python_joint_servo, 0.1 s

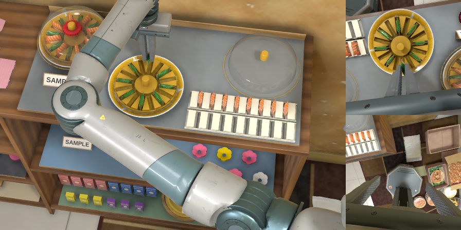R joints 114 5 -67 110 -59 103 -66, 356 64 1145, 0 0 -100, 0 -100 0, 128. L joints -24 93 30 90 93 -95 -159, 452 695 928, 0 0 -100, -34 94 0, 9. Torso joints 609. Base. Camera -352 167 2213, 44 25 -86, 47 -88 -1
right.servo_j([1.983, 0.088, -1.177, 1.928, -1.023, 1.792, -1.156])
right.gripper.move(0.128)
left.servo_j([-0.421, 1.625, 0.519, 1.566, 1.615, -1.663, -2.778])
left.gripper.move(0.009)
torso.move(0.609)
base.move(0.000, 0.000, 0.000)

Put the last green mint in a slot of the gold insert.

left.servo_j([-0.431, 1.626, 0.513, 1.566, 1.615, -1.647, -2.781])
left.gripper.move(0.007)
